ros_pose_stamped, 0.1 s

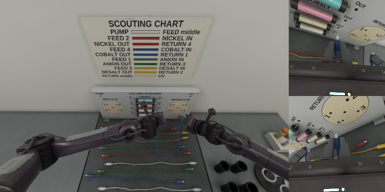R 504 -204 183, 72 39 -58, -7 -78 -62, 13. L 511 -62 198, 70 -23 -67, 5 -93 36, 13. Base. Head 0 48. Camera 133 -2 778, 67 0 -74, 0 -100 0
right_pose: {position: {x: 0.5044, y: -0.2038, z: 0.1826}, orientation: {x: -0.873, y: 0.160, z: -0.358, w: 0.289}}
right_gripper: {position: 0.0126}
left_pose: {position: {x: 0.5111, y: -0.0620, z: 0.1978}, orientation: {x: 0.910, y: 0.092, z: 0.371, w: 0.163}}
left_gripper: {position: 0.0125}
base: {forward: 0.0000, left: 0.0000, turn_left: 0.000}
head: {pan: 0.001, tilt: 0.838}

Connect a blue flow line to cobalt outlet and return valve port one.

right_pose: {position: {x: 0.5313, y: -0.1942, z: 0.1772}, orientation: {x: -0.871, y: 0.135, z: -0.342, w: 0.326}}
right_gripper: {position: 0.0005}
left_pose: {position: {x: 0.5319, y: -0.0821, z: 0.1871}, orientation: {x: 0.918, y: 0.067, z: 0.355, w: 0.162}}
left_gripper: {position: 0.0002}
head: {pan: 0.003, tilt: 0.837}
